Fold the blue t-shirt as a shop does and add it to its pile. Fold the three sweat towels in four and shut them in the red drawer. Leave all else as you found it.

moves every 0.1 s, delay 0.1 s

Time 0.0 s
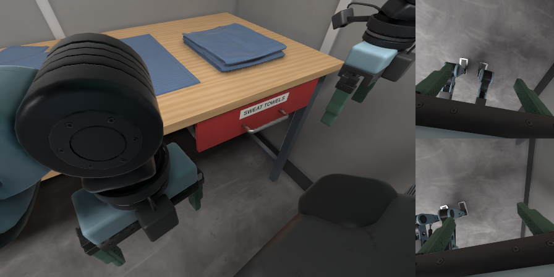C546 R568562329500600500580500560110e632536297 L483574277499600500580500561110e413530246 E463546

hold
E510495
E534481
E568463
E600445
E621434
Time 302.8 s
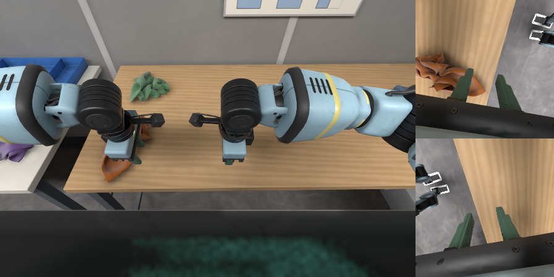C552 R515615326501598518501482598041e591561306 L453615327500598518498518402041e381547292 E500552

B513537500
B512536500
B512535499
B511534499
B511533500
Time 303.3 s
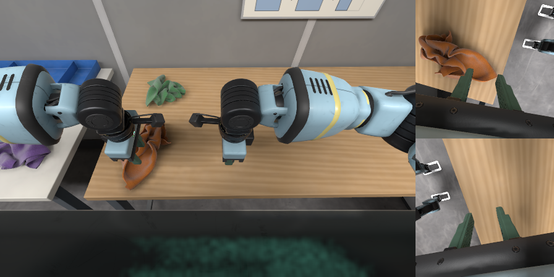C552 R515615326501598518501482598041e590561307 L453615327500598518498518402041e379547293 E500552

B511532500
B511531500
B510530500
B509529500
B509527500
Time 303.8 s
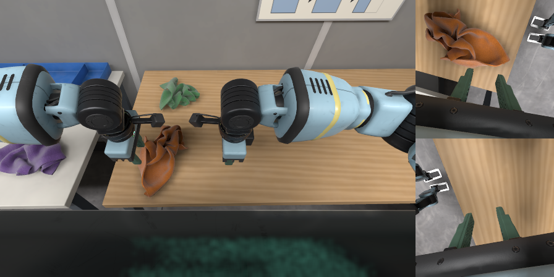C552 R515615326501598517501482598041e590561306 L453615327500598518498518402041e379547292 E500552

B509525500
B508524500
B508523500
B507522500
L500500500 B507520500
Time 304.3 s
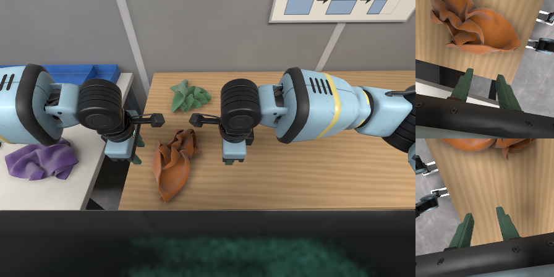C552 R515615326501598518501482598041e591561306 L453615327500598518498518402041e381547292 E500552

B506518500
B506516500
B505515500
B504513500
B504511500
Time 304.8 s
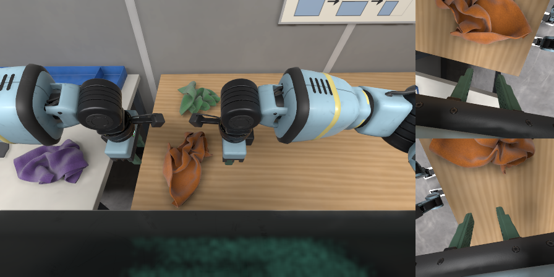C552 R515615326501598518501482598041e591561306 L452615327500598518498518402041e380547292 E500552

B503509500
B503508500
B502506500
B501504500
B501502500
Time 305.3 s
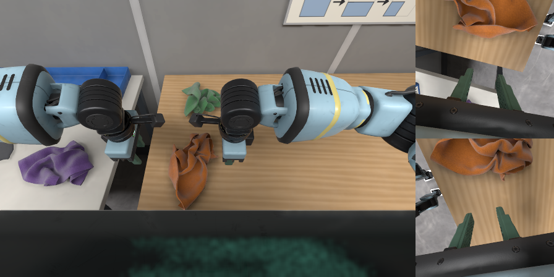C552 R515615326501598518501482598041e591561306 L453615327500598518498518402041e381547292 E500552

hold
hold
hold
hold
R497502498499504500500 L500502503499504500500
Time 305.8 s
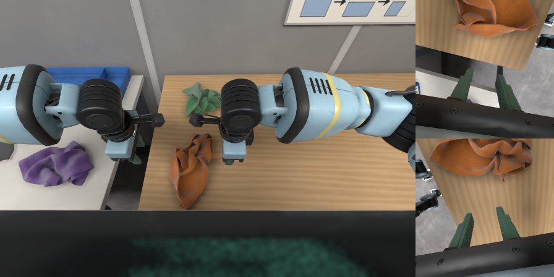C552 R515615326501598518501482598041e591561306 L452615327500598518498518402041e381547292 E500552

R493504496499508501497 L501504508498508500497
R489506494498512502500 L501506513497512501500
R487507492498515502496 L501508515496515501500
R486508491497517502500 L501509516495517501500
R485507491497517502500 L500508517495517501497
